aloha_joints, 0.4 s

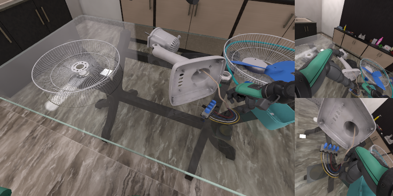R joints 31 48 -30 97 61 -59 -14, 536 -237 57, 1 0 -100, 80 60 1, 8, tips 17 30 107, 18 64 108, 6 43 74, -10 41 66, -22 39 60. L joints 98 46 -54 140 56 -99 134, 415 42 473, 48 -65 -59, -82 -57 -4, 96, tips 15 12 123, 24 -105 124, 6 -106 125, -10 -40 66, -21 -39 60. Torso joints 255. Camera 128 16 542, 62 14 -77, 20 -98 -2
[1.712, 0.805, -0.942, 2.448, 0.982, -1.726, 2.342, 1.00, 0.015, 0.012, 0.123, 0.024, -0.105, 0.124, 0.006, -0.106, 0.125, -0.010, -0.040, 0.066, -0.021, -0.039, 0.060, 0.541, 0.833, -0.516, 1.691, 1.061, -1.035, -0.249, 0.09, 0.017, 0.030, 0.107, 0.018, 0.064, 0.108, 0.006, 0.043, 0.074, -0.010, 0.041, 0.066, -0.022, 0.039, 0.060, 0.255]

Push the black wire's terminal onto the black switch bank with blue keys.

[1.712, 0.805, -0.942, 2.448, 0.982, -1.726, 2.342, 1.00, 0.015, 0.012, 0.123, 0.023, -0.106, 0.124, 0.006, -0.106, 0.125, -0.010, -0.040, 0.066, -0.021, -0.039, 0.060, 0.546, 0.818, -0.577, 1.677, 1.014, -0.969, -0.429, 0.00, 0.019, 0.043, 0.102, 0.020, 0.052, 0.103, 0.006, 0.043, 0.071, -0.010, 0.040, 0.063, -0.021, 0.039, 0.056, 0.255]
